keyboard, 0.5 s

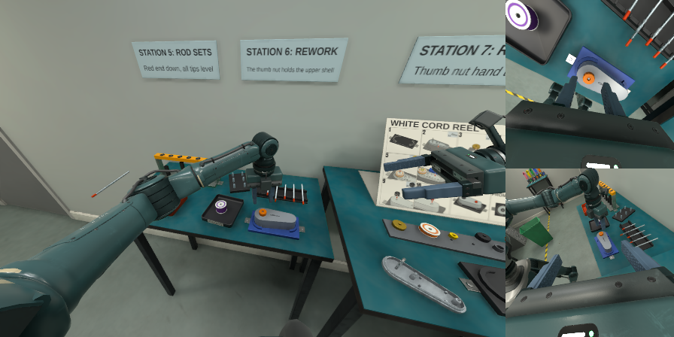R 317 217 295, -86 43 28, 35 10 93, 110. L 35 413 437, 0 100 1, 99 0 13, 45. Base. Camera 529, 0 55 84, 100 0 0

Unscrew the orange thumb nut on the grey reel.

L> f4 s2 i1 e50
